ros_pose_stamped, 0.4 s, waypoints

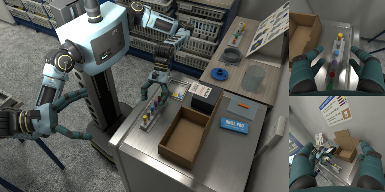R 431 -372 363, 61 79 -12, 69 -59 -42, 112, tips 19 -66 131, 19 66 131, -19 66 131, -19 -66 131. L 425 -56 116, 22 -63 -74, -95 -32 0, 66, tips 19 41 131, 19 -41 131, -19 -41 131, -19 41 131. Base. Camera 807 -517 855, -44 47 -76, 76 64 -5
right_pose: {position: {x: 0.4309, y: -0.3723, z: 0.3633}, orientation: {x: -0.726, y: -0.175, z: -0.519, w: 0.416}}
right_gripper: {position: 0.1117}
right_thumb: {thumb_x: 0.0186, thumb_y: -0.0658, thumb_z: 0.1312}
right_index: {index_x: 0.0186, index_y: 0.0657, index_z: 0.1312}
right_middle: {middle_x: -0.0186, middle_y: 0.0657, middle_z: 0.1312}
right_ring: {ring_x: -0.0186, ring_y: -0.0657, ring_z: 0.1312}
left_pose: {position: {x: 0.4246, y: -0.0556, z: 0.1161}, orientation: {x: 0.759, y: -0.544, z: 0.291, w: 0.208}}
left_gripper: {position: 0.0658}
left_thumb: {thumb_x: 0.0186, thumb_y: 0.0412, thumb_z: 0.1312}
left_index: {index_x: 0.0186, index_y: -0.0408, index_z: 0.1312}
left_middle: {middle_x: -0.0186, middle_y: -0.0408, middle_z: 0.1312}
left_ring: {ring_x: -0.0186, ring_y: 0.0407, ring_z: 0.1312}
base: {forward: 0.0000, left: 0.0000, turn_left: 0.000}

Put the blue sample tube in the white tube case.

right_pose: {position: {x: 0.4311, y: -0.3723, z: 0.3633}, orientation: {x: -0.726, y: -0.176, z: -0.519, w: 0.415}}
left_pose: {position: {x: 0.4249, y: -0.0561, z: 0.0938}, orientation: {x: 0.759, y: -0.544, z: 0.291, w: 0.208}}
left_gripper: {position: 0.0674}
left_thumb: {thumb_x: 0.0186, thumb_y: 0.0416, thumb_z: 0.1312}
left_index: {index_x: 0.0186, index_y: -0.0421, index_z: 0.1312}
left_middle: {middle_x: -0.0186, middle_y: -0.0421, middle_z: 0.1312}
left_ring: {ring_x: -0.0186, ring_y: 0.0420, ring_z: 0.1312}
